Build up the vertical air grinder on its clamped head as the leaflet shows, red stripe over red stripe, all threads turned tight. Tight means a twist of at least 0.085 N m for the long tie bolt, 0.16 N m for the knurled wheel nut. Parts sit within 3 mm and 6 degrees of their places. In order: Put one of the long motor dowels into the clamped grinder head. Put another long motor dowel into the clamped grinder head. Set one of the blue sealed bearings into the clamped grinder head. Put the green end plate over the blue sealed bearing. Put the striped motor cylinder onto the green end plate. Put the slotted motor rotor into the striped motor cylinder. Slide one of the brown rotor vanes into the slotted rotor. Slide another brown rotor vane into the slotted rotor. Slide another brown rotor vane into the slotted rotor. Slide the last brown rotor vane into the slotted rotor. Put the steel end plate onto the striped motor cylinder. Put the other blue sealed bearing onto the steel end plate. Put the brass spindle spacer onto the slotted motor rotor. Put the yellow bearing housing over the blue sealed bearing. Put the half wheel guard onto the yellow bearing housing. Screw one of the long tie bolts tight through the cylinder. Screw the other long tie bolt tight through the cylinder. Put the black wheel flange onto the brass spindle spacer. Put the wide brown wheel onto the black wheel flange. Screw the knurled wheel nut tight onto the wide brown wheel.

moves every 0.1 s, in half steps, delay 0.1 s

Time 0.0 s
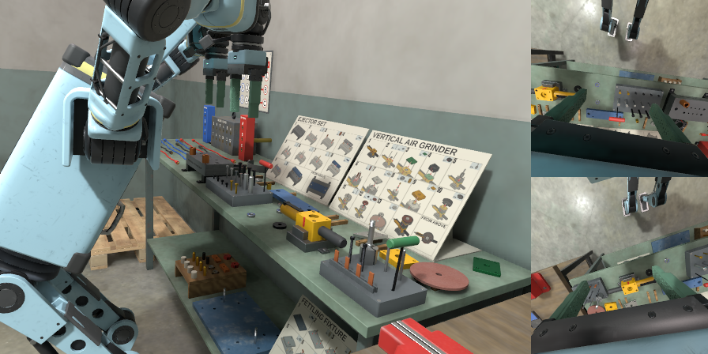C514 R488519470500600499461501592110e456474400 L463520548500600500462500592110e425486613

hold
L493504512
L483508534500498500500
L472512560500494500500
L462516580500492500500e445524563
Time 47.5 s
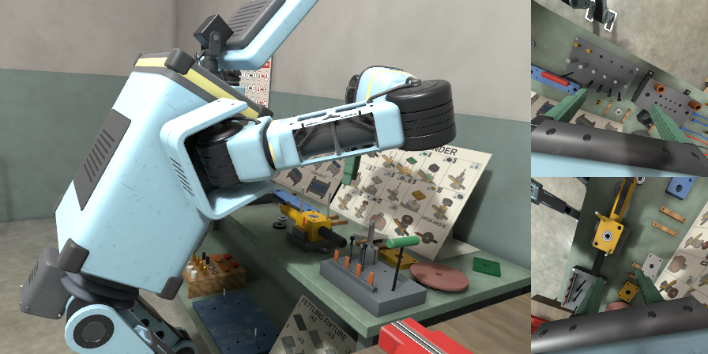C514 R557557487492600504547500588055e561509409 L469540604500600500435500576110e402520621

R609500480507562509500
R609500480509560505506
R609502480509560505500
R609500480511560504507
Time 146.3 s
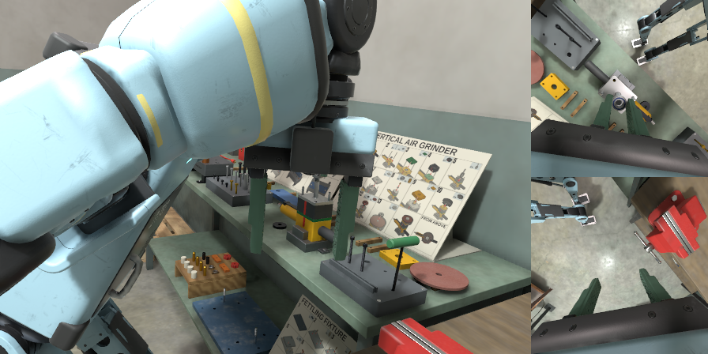C514 R509539340500600501600500496068e459519294 L536555491489598482415500553025e497513563

hold
hold
hold
L500522500
L498544499
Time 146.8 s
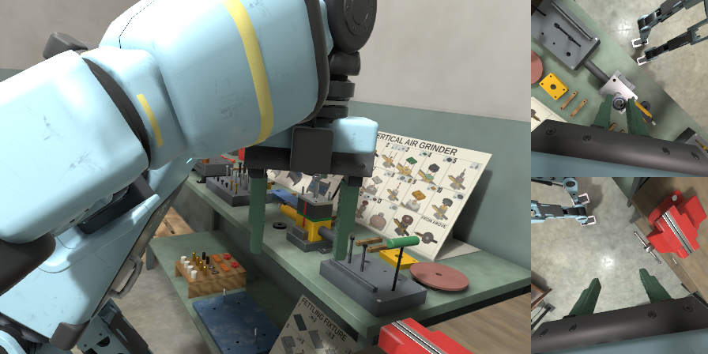C514 R509539340500600501600500496068e459519294 L536556491489598482415500553025e497514563

L498552499
L500546500
L500534500
L498522499
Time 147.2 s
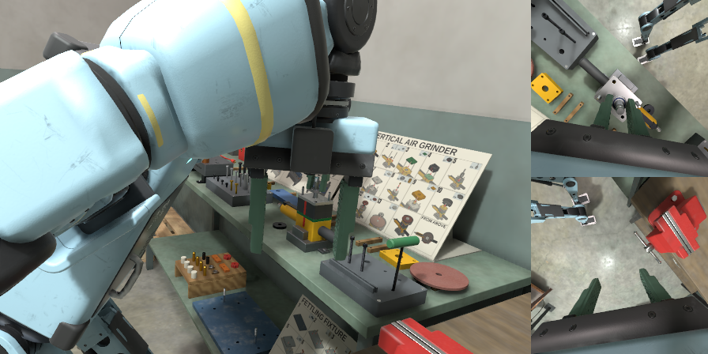C514 R509539340500600500600500496068e459519294 L536566491489598482415500553025e498518564

hold
L500502500
hold
hold
L500502500500500500512
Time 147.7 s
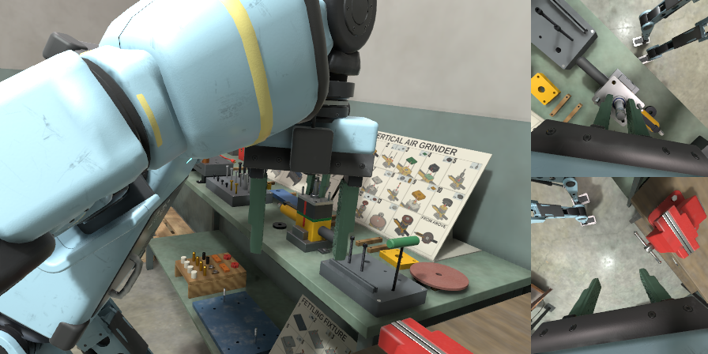C514 R509539340500600501600500496068e459519294 L536568491489598482415500553024e498519564

hold
hold
hold
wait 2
L500472500e499484496
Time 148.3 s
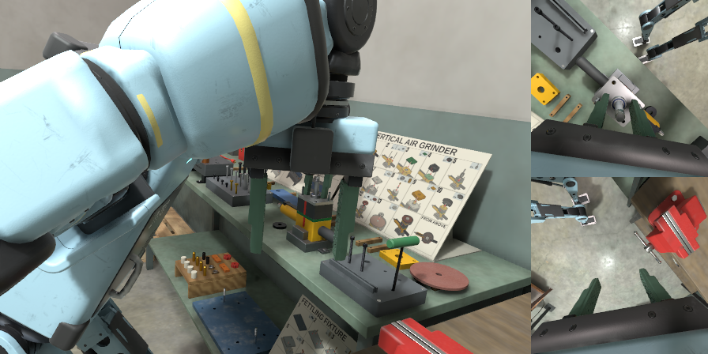C514 R509539340500600501600500496068e459519294 L536569491489598482415500553036e498519564

L500444500e498470493
L499416502e496464492
L499404508502500501503e494462493
L493412536504500499500
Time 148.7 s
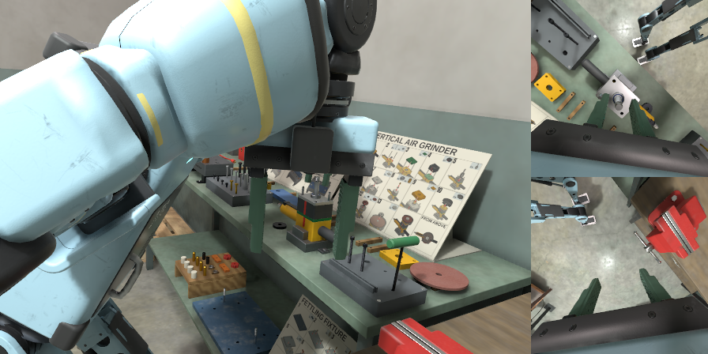C514 R509539340500600501600500496068e459519294 L536558491489598482415500553036e497514563

L487432565505500498500
L482464589506500496500
L479488603508500495505
L478500607510500495500
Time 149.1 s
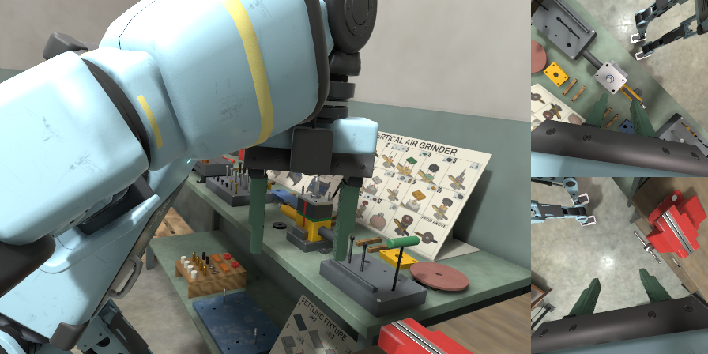C514 R509539340500600501600500496068e459519294 L533543503491598485415500553039e490512568

L478500607510500495503e435522538
L478500607511500493500
L478500607511500493503
L480502601510500495500
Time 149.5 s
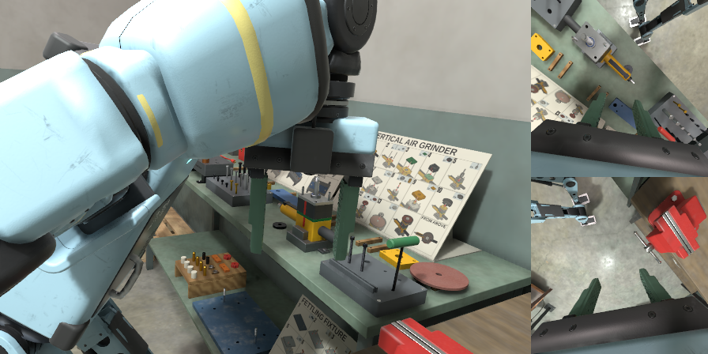C514 R509539340500600501600500496068e459519294 L528543527495600492415500553047e475518577

L482502596508500496500
L484520584508500496500
L485548571508500496500
L483560568
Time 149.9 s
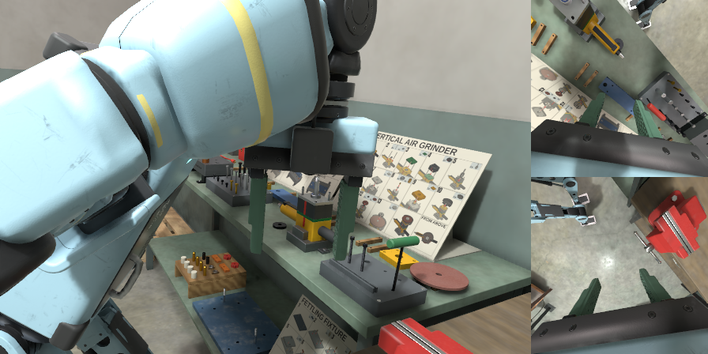C514 R509539340500600501600500496068e459519294 L524544547499600497415500553050e464525581

L483552575
L482532585
L479514597
L477502602
